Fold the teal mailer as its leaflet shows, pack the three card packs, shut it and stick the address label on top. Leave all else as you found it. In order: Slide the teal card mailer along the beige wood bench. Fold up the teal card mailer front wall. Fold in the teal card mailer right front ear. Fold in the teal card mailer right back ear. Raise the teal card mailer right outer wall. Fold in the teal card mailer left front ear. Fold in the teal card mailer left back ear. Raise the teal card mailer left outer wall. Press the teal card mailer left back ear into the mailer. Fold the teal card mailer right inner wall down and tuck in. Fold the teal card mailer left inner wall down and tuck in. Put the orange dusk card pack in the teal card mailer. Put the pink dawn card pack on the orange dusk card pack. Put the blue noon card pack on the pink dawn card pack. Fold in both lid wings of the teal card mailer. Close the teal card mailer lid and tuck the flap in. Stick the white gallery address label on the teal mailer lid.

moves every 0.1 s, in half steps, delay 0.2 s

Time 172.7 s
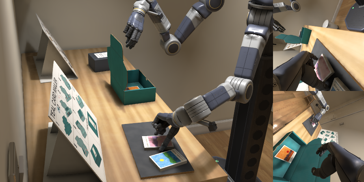C525 R493619619452587494514501401047t515516625i524577626m506578625r490540566l479539560e547636669 L524674504450587495510500401063t515506625i515401625m506456574r491460566l479461560e599636536

L501500501t500496500i500505500
Lt500497500i500505500
L501500501t500496500i500505500
Li500505500
Lt500497500i500505500
Lt500497500i500505500
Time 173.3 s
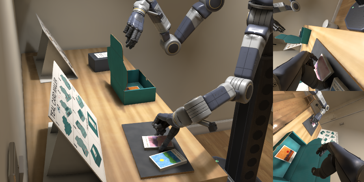C525 R493619619452587494514501401047t515516625i524577626m506578625r490540566l479539560e547636669 L524675504450586495510500401052t515500625i515409625m506456574r491460566l479461560e599636536

Lt500498500i500503500
Lt500491500i501509500m500500498r499500498l500499498
Lt500484500i501515500m500500497r499500497l500500497
Lt500482500i501517499m500500497
Lt500481500i501519499m500500497r500500497l501500497
Lt501481500m500500497r500500497
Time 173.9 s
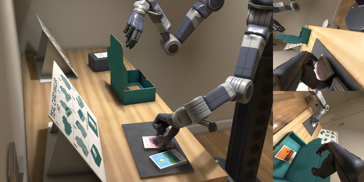C525 R493619619452587494514501401047t515516625i524577626m506578625r490540566l479539560e547636669 L524675504450586495510500401047t515497625i515413625m506456572r490460564l479461558e599636536

Lm500500497l501499498
Lm500500497r500499497l500500498
hold
Lm500500497r500499497l500500498
hold
Lm500500497r500499498l500499498
L503492503
L510464504
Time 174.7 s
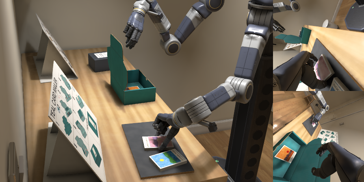C525 R493619619452587494514501401047t515516625i524577626m506578625r490540566l479539560e547636669 L524675504450586495510500401047t515496625i515414625m506456565r490459558l479460553e599636536

L517434508m500499499r500499499l500499499
L516426527
L507436552500498500500
L493458577500496500500
L485478594500494500500
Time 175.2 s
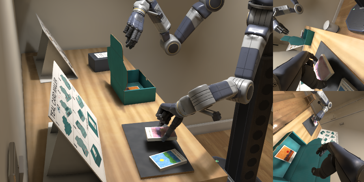C525 R493619619452587494514501401047t515516625i524577626m506578625r490540566l479539560e547636669 L526663507450586494511500401047t515496625i515414625m506455563r490457556l478459551e600637536

L483484600501494499500
L481484599
L484486599501496501500
L484486599500494503500
L484482599500494500500
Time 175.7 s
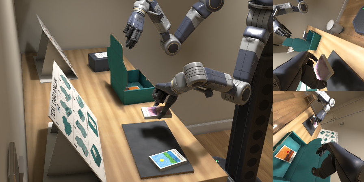C525 R493619619452587494514501401047t515516625i524577626m506578625r490540566l479539560e547636669 L523656531451587492515500401047t515496625i515414625m506455563r490457556l478459551e601644549

L486480597500496500500
L486478597501496501500
L486478597501494501500
L488474597500494500500
L488474597500496500500
